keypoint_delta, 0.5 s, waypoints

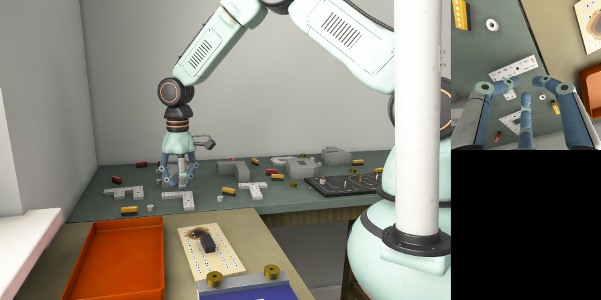R -125 313 833, 1 100 0, -70 0 -71, 26, tips 0 -21 147, 18 11 147, -19 11 147. Base. Camera 381, 0 25 97, 100 0 0

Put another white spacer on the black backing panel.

R423527474495500497501499503t500500500i500500500m500500500 B500500500
